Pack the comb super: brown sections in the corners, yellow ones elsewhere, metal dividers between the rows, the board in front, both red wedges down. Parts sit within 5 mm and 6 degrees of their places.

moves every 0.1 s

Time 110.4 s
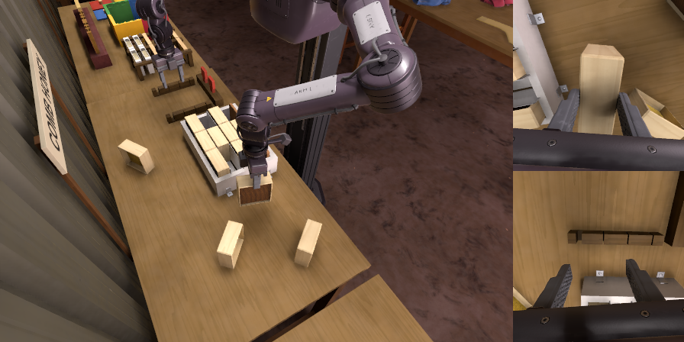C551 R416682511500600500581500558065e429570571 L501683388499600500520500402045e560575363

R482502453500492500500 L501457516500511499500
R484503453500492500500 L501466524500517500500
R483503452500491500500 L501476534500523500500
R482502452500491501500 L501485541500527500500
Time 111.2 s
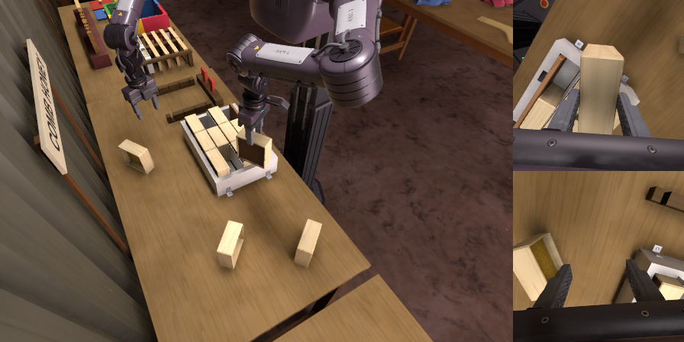C551 R399685465500600500562500579065e417575528 L500666420500600499447500415045e543572364

R482502452500491501500e508506444 L501503544501530500500e450497515
R483502455500491500500 L501503542500528500500e451499517
R485502459500493500500 L501503537500524500500
R487504465499494501500 L501503529500519500500
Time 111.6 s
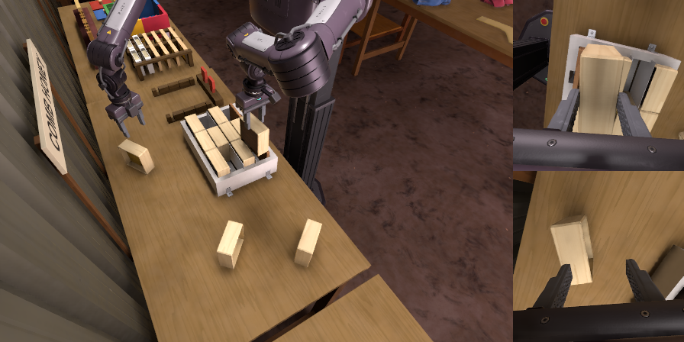C551 R391687446501600500552499586065e422578504 L500668437500600499418500443045e522572372

R490510472499495501500 L501505519500513500500
R493517481500496501500 L501507510500507500500
R497517489e532525464 L501505504
R499513496e523518479
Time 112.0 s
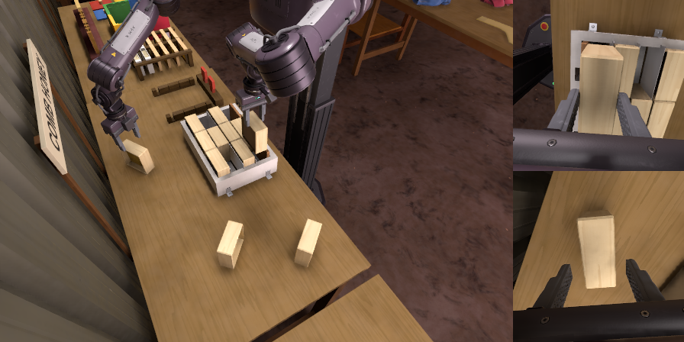C551 R388694437500600500547500588065e434588487 L500670441500600499413500451045e516575375

R500506501e513511490
Re506506496
hold
hold
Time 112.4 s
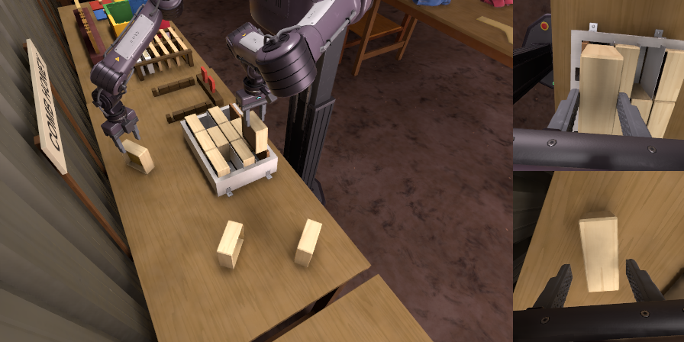C551 R388696437500600500547500588065e437590484 L500670441500600499413500451045e516575375

hold
hold
L501506500
L501512500
L501516501
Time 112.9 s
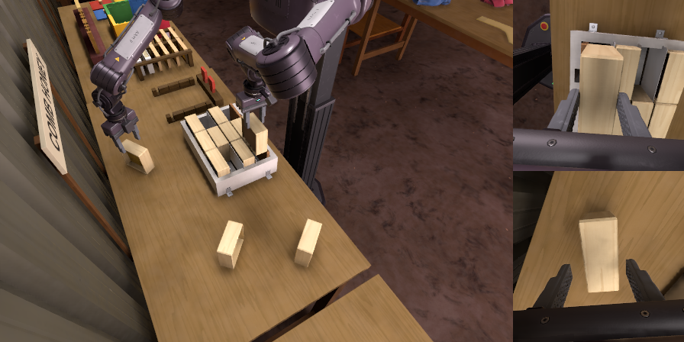C551 R388696437500600500548500588065e437590485 L500673441500600499413500451045e516577375

L501518501
L501519501
L501520501
L500525500
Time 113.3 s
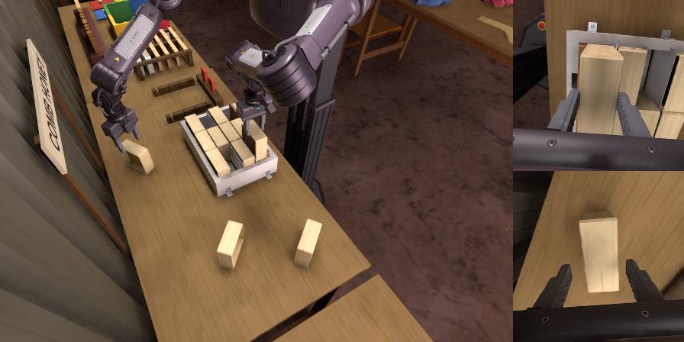C551 R388696437500600500548500588065e437590485 L500681441500600499413500451045e517582376

R502499503 L501529500e502513503
R501504505 L501526501e501512503
R501509506 L501521501e501510502
R502511505499501500500 L501516501e501508502
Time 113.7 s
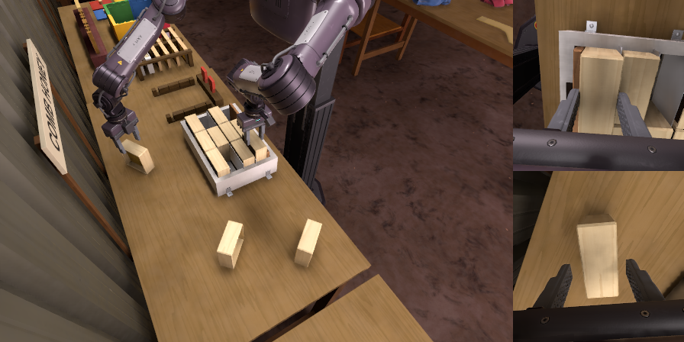C551 R387698438500600500548500588065e439593483 L500694441500600500413500451045e518588378

R503510503 L501511501e500505502
R503505503500500500500 L500506501
hold
hold
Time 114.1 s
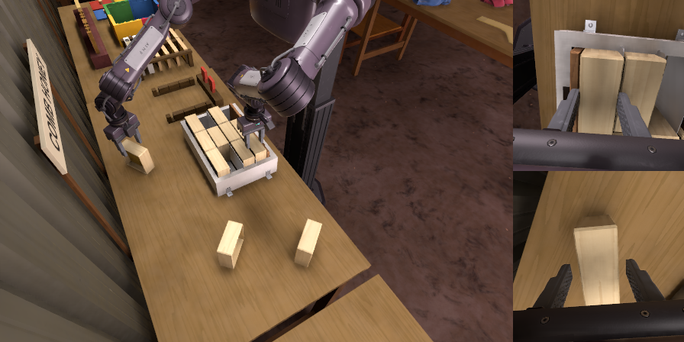C551 R387702439500600500548500588065e442596483 L500697441500600499413500451045e517590379

R503498502500500500460 L501499500500500500512
R503498502500500500460
R503498503500500501460
hold
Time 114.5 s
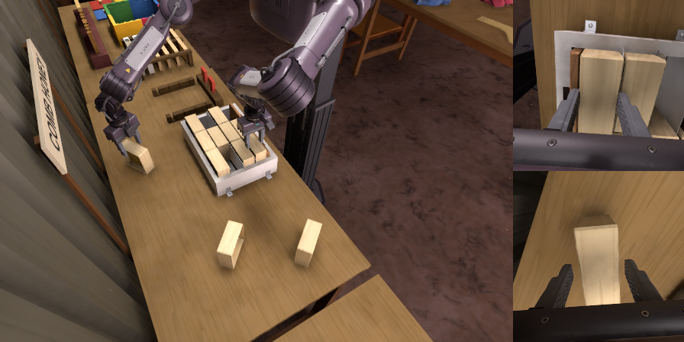C551 R387702438500600500548500588062e442597483 L500697441500600500413500451045e518590379

R502497503500500500460
R503497503500500500490
R503496503499500500490 L501498501
R502489503499500500490e490489503 L501491500
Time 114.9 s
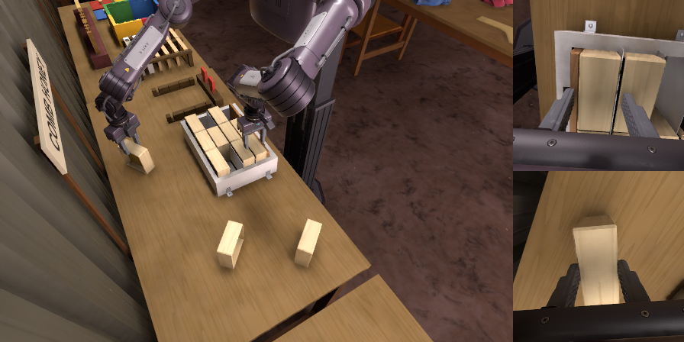C551 R387701438500600500548500588045e442596483 L500697441500600500413500451057e518590379

R502479503e480477508 L500484498500501500508
R503466503e470467516 L498481490500503500500
R504455504e468461523 L497483481500505500500
R507448505501501499500e475460522 L495489472500507500500
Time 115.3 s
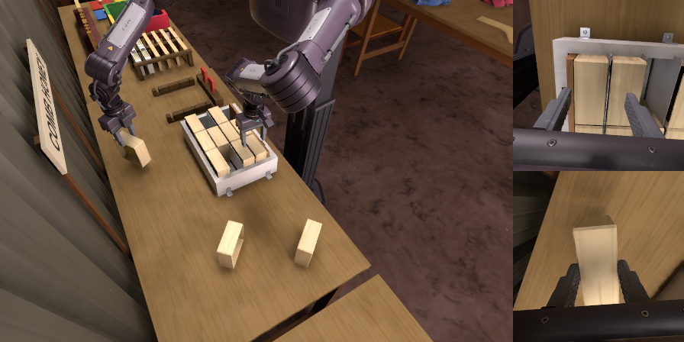C551 R387691438499600499548501588045e429581491 L499690437500600500411500454065e520584375

R512449507501502499500 L494495465500508501500
R521455512500504499500 L494498457500510501500
R530462517500507499500 L493499453500511500500
R539475523501509500500 L491499452500512500500e527490489
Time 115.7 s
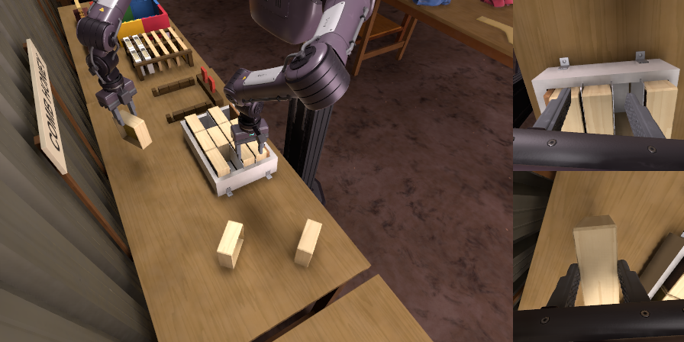C551 R394668443499600499554501584045e420566507 L496688417500600500405500469065e531576368

R544488526501510499500 L491499451500512500500e526493491
R547498527500511499500 L492498451500512500500
R547502527500512499500 L491498451499512500500
R547504527500511499500e498503522 L491499452499512500500e513498497
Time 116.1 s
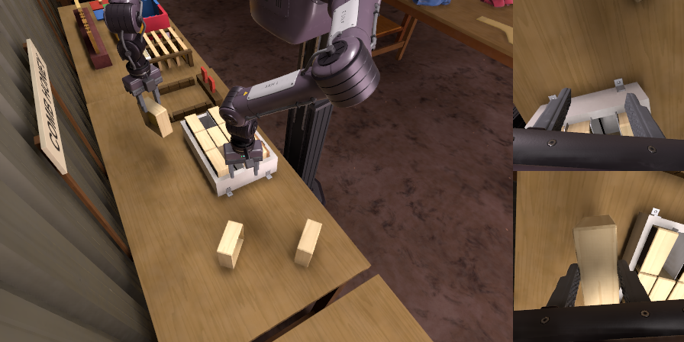C551 R414665454499600499567501574045e416566522 L491688395500600500401500487065e541572365

R547504527500511499500 L492499452500512500500
R547504527501511499500 L493499452500511500500
R546504527501511499500 L491497452499511501500
R543503527500511500500 L491498452499512500500e497502501
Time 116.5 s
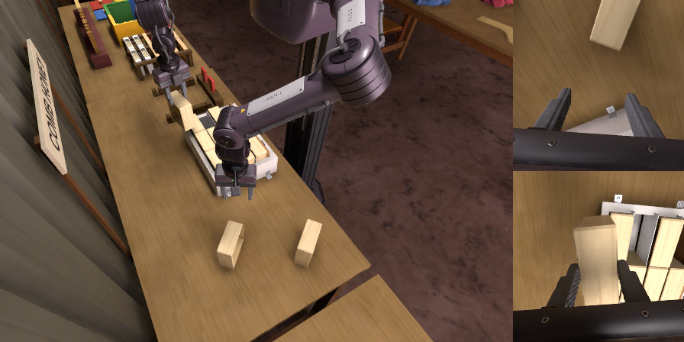C551 R432666464500600500578500563045e416568531 L488688376500600500400500502065e544570364

R541503526500510500500 L492498453500512500500e494506501
R535503521500509500500 L493499460500510500500
R526503515500507499500e501504500 L494501466499508500500
R516504510500504499500 L495508473499507500500
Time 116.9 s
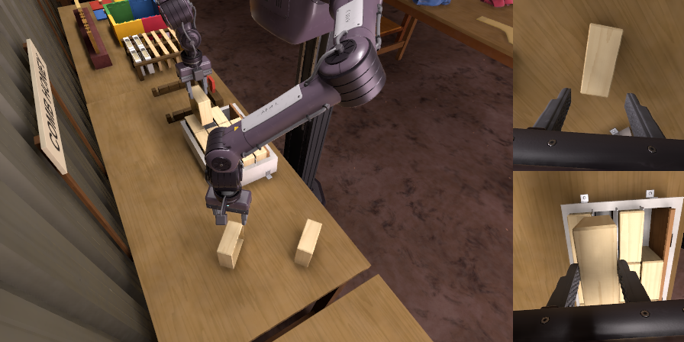C551 R448668474499600499586501551045e417571534 L484687356500600500402500519065e542572364

R509507506 L497516481500505500500
R504505503 L499517490
L499514497499501501500
L500507501
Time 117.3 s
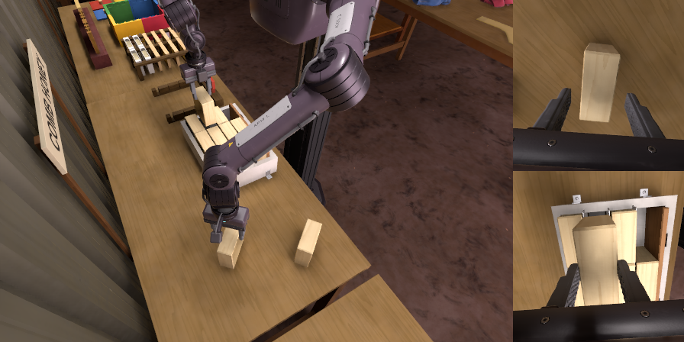C551 R452670476500600500587500549045e417572534 L482695349500600500403500525065e537576366

hold
L501499501
hold
hold
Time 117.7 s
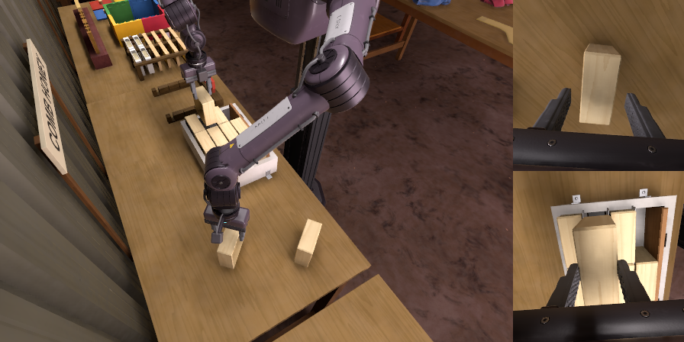C551 R452670476500600500587500549045e417572534 L483696349499600500403500525065e537576366

hold
R500500502 L500499502
R500500502
L501498502
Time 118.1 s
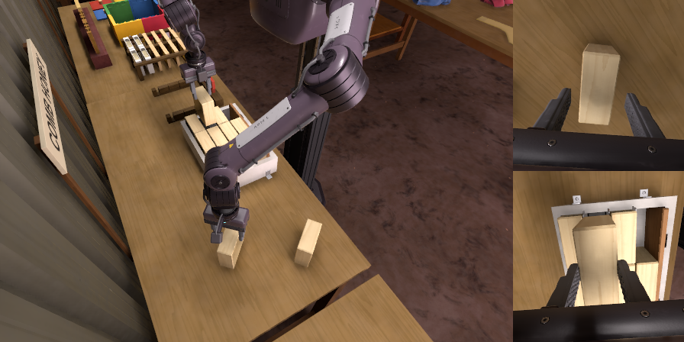C551 R451670476500600500587500549045e417572534 L482696349500600500403500525065e537576366

L501498502
hold
hold
R500506501
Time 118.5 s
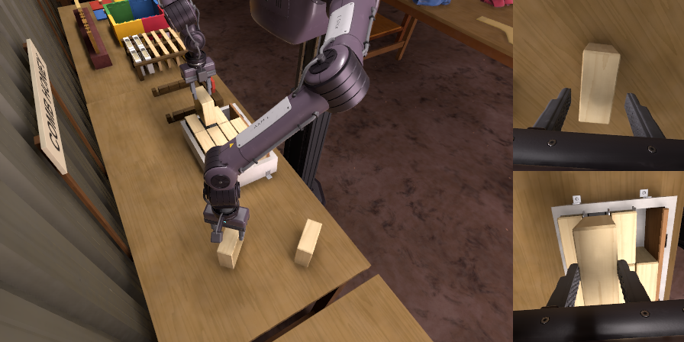C551 R451671476500600500587500549045e417572534 L482695349500600500403500525065e537576366

R500513501501501501500
R500517502
R501518501500500500500
R501519501
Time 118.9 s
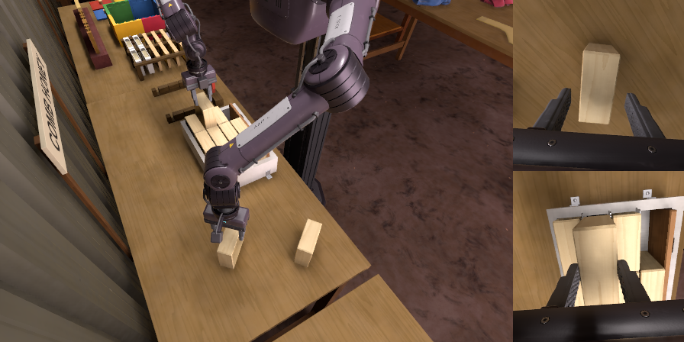C551 R451679476500600501587500549045e417576533 L482695349500600500403500525065e537576366

R501520501
R500525501
R500529501 L501500501
R501526501e502511495 L501506501500501500500
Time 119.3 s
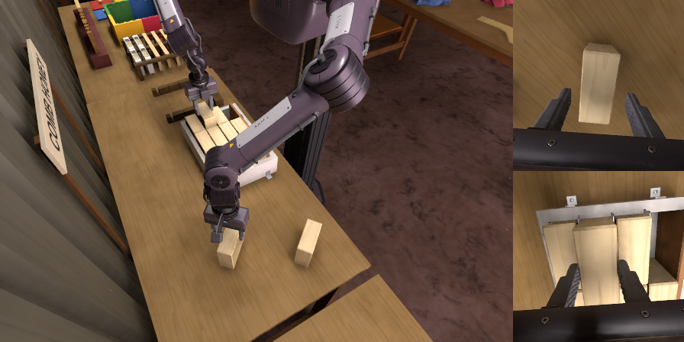C551 R451689476500600501587500548045e418582531 L483696349499600500403500525065e537576366

R501521501e502508494 L501511502500502500500
R500516501 L502512503
R501512501500500500512 L501511502500501500460
L501506501500501500460
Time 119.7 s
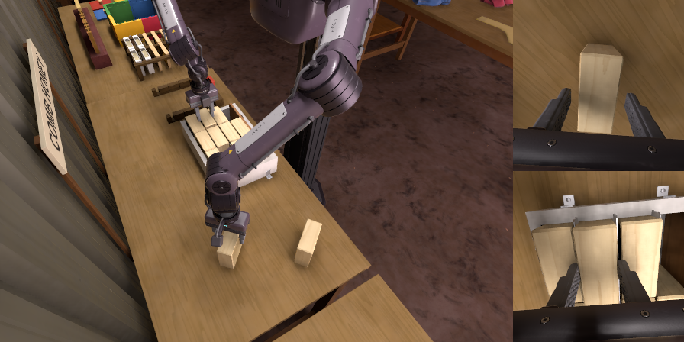C551 R451697476500600501587500549045e419585529 L483701349500600500404500527065e535580367

R501501502 L501501501500500500460
hold
hold
L501499502500500500460
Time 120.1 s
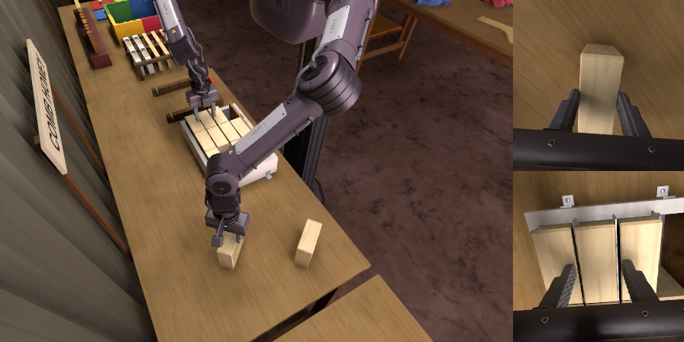C551 R451697476500600501587500549057e419586529 L483701349500600500404500527045e535580367

L501499502500500500490
L501499501500500500490
R500498501 L500497501500500500490
R500490502499499500500 L500490501
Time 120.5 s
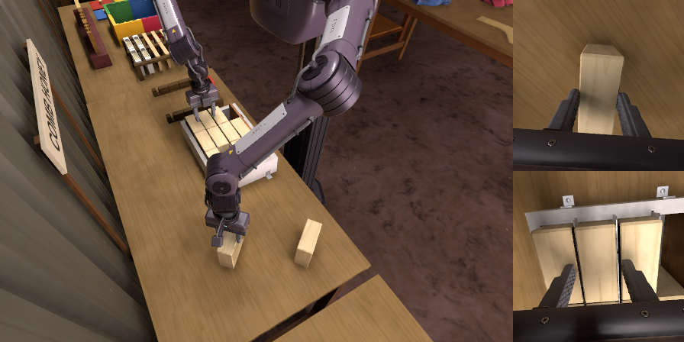C551 R451696476500600501587500549057e419585529 L483701349500600500404500527045e535580367

R500482505499498500507 L501481501
R499481514500494500500 L502469501
R498484524500489500500 L501458502
R497491535500483500500 L500452504e511473495
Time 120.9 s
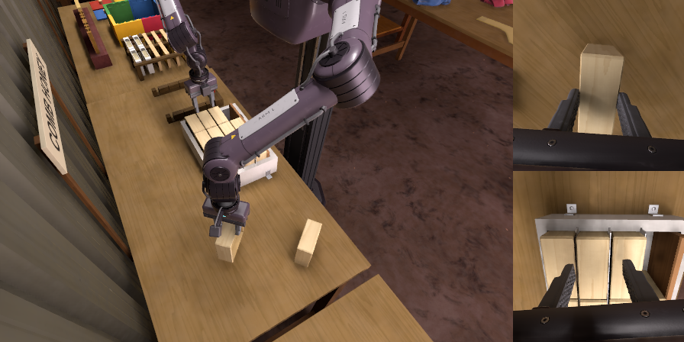C551 R450689483500600500580500560063e418580537 L483686349499600500404499527045e541572365

R495496543500479500500 L500451509500498499500
R494499549500476500500e511492553 L500454518500495499500
R494500553500474500500e521497563 L499461528500492500500
R494499555500473500500e527492562 L498472538500490500500
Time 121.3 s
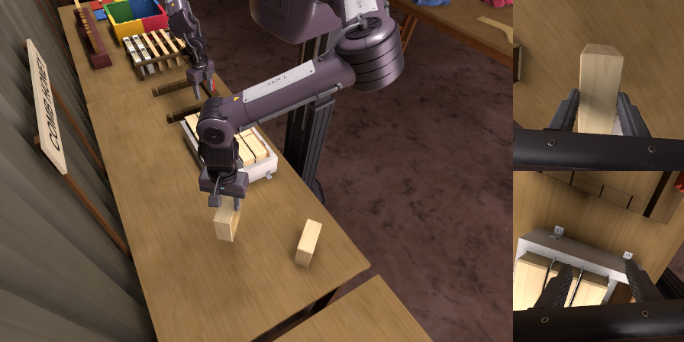C551 R448688505500600500553500585064e424576560 L482667359499600500402499518045e547562363

R494499554499473500500e534488558 L498483546500488499500
R493499553499473500500e539486553 L498493548500486500500
R493499553500473500500 L498500549500486500500
R493499552500473500500 L497503550501486500500
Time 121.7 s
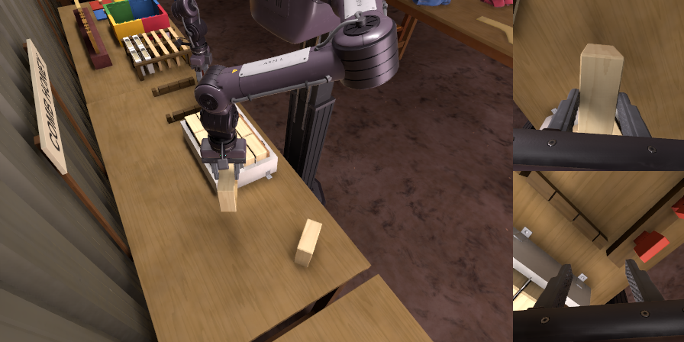C551 R445688529500600500515500599064e441570585 L481665380500600499400500497045e546563363

R494499553500473500500 L497504550501486500500
R494499553500473501500e539481525 L498503549500486500500e476505504
R494499553500474501500 L498503549500486500500
R495498549500476500500 L498503549501486500500
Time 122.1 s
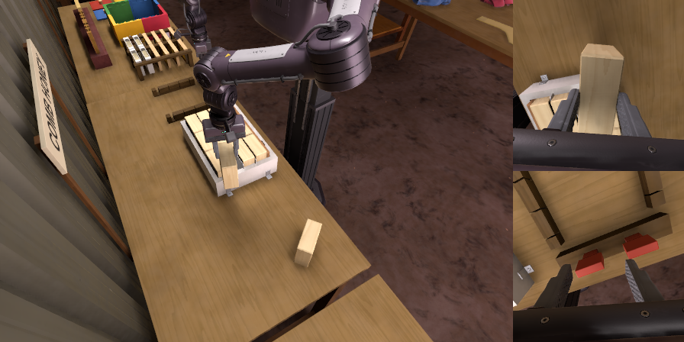C551 R442688553500600500476500597064e459561597 L479667403500600499403500476045e536566365

R495499541500478500500 L499503549501486500500
R497505533500482500500 L498502547500486500500
R498512525500487501500 L498503543500487500500
R499515514500492501500 L499502535501490500500e476506512
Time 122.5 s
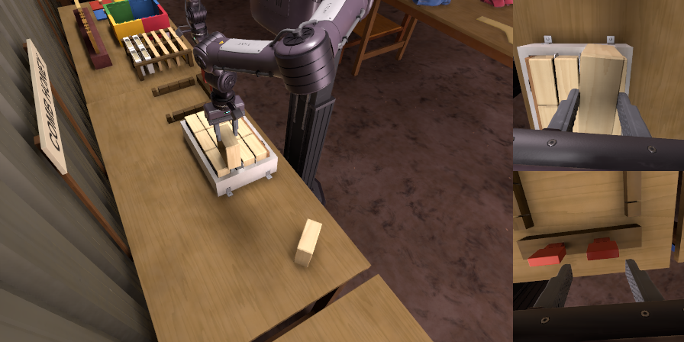C551 R440691566500600499453500588064e464557599 L478668423500600500410500457045e524571370

R500514505 L500502526501493501500
R501508501 L501504516500495501500
R502502499501500500500 L502507508500497500500
L502505503
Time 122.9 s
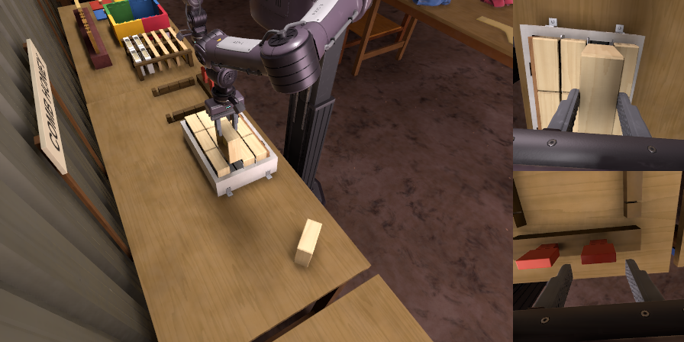C551 R440695567500600500451500587064e461559598 L478670429500600500413500451045e518573374

hold
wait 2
R501499500
hold
R502498499 L502500498
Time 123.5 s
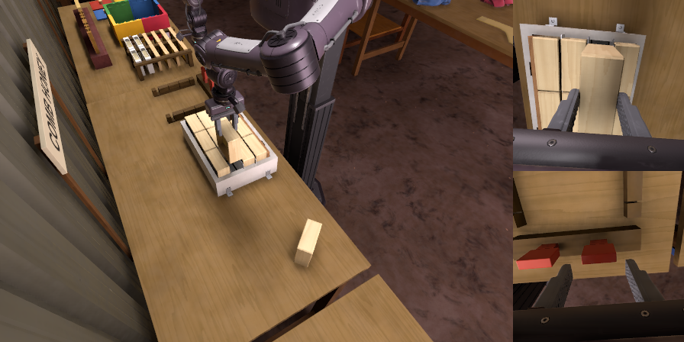C551 R439695567500600500451500587064e461559598 L478670429500600500413500451045e518574374

hold
hold
hold
hold
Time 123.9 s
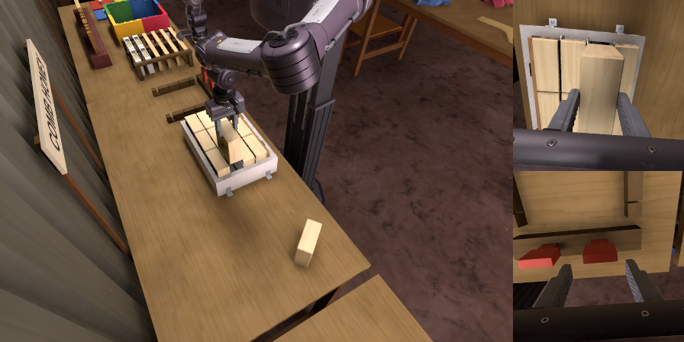C551 R440694567500600500451500587064e461559598 L478670429500600500413500451045e518574374

L502506500
L502512500
L502516500
L501518499
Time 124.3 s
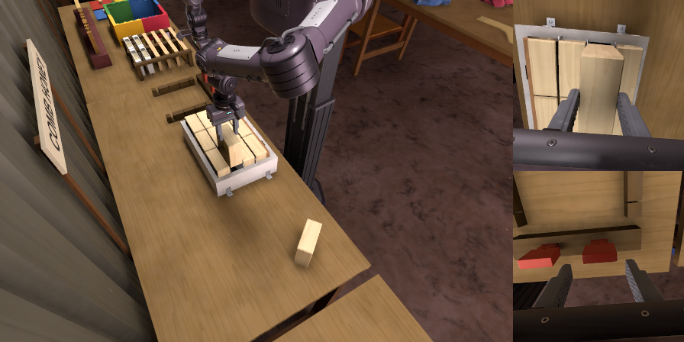C551 R440694567500600500451500587064e461559598 L478675429500600500413500451045e518576374

L502520499
L502521500
L501524500
L501528500
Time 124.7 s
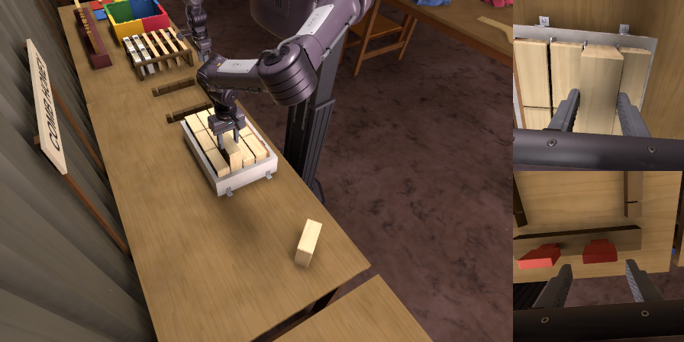C551 R440694567500600500451500587064e461559598 L478687429500600500413500451045e517582376

L502527500e496512507
L502522500
L501516500
L501511500500500500512
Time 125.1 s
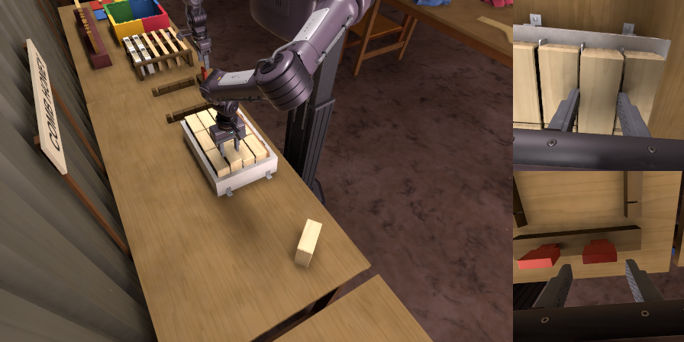C551 R440694567500600500451500587064e460559598 L478696429500600500413500451045e516587378

L501505499
R502499500
hold
hold
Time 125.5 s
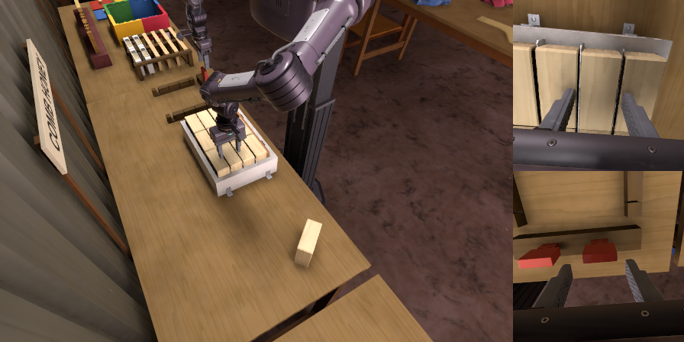C551 R440694567500600500451500587064e461559598 L478697429500600500413500452057e516588379

hold
L502498500
L503491499
L504483497500501500508
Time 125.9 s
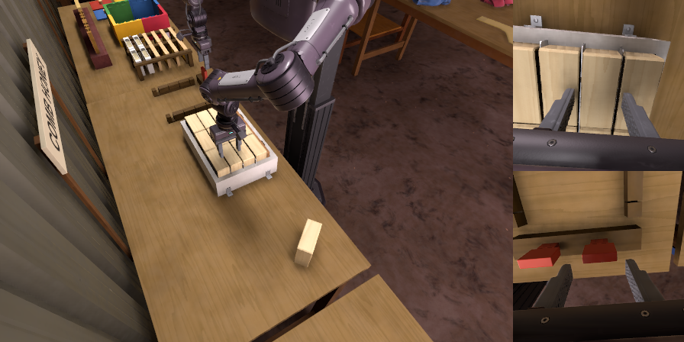C551 R440694567500600500451500587064e461559598 L478695429500600500413500451057e517587378

L509481490500503500500
L515483482500506500500
L522490474500509500500
L527496468500511500500e530486482
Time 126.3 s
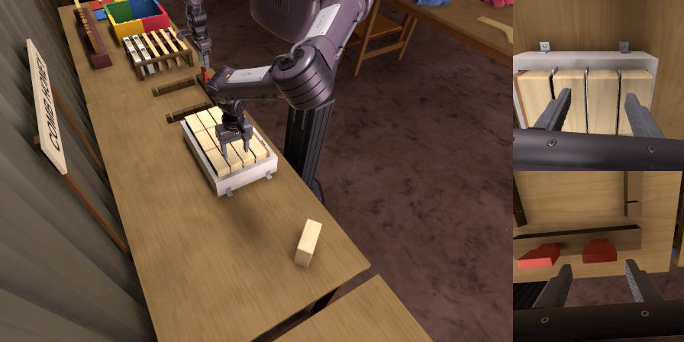C551 R440694567500600500451500587064e461559598 L484689421500600500409500459065e524581372

L532499463500512500500e536484482
L534499461500513500500e542484483
L534499460500513500500
L534499460500513500500e552493490
